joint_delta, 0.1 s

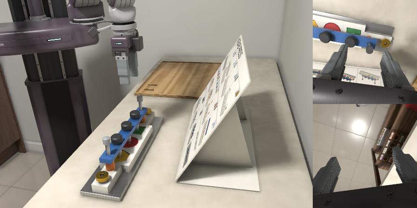R joints -16 -15 42 107 0 46 16, 332 -110 310, 0 0 -100, 0 100 0, 94. L joints 17 19 29 110 0 22 45, 377 286 190, 1 0 -100, -89 46 0, 60. Torso joints 844. Base. Camera 1166 206 465, -89 17 -42, 22 97 -6

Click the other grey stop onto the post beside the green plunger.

L462465481514504542535500 B500500500
